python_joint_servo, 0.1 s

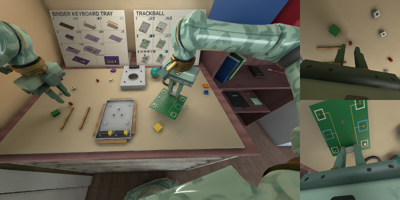R joints 113 49 -88 121 138 -116 -20, 453 -193 65, -1 0 -100, 76 65 -1, 22. L joints 96 44 -66 98 138 -138 -15, 552 240 62, -1 -1 -100, 87 -49 0, 25. Torso joints 189. Base. Head -16 51. Camera 209 -21 365, 60 -17 -78, -27 -96 0
right.servo_j([1.979, 0.856, -1.530, 2.116, 2.403, -2.022, -0.342])
right.gripper.move(0.022)
left.servo_j([1.668, 0.765, -1.149, 1.703, 2.404, -2.406, -0.264])
left.gripper.move(0.025)
torso.move(0.189)
base.move(0.000, 0.000, 0.000)
head.move(-0.277, 0.893)

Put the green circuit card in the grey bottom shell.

right.servo_j([2.025, 0.795, -1.579, 2.126, 2.377, -1.950, -0.080])
right.gripper.move(0.000)
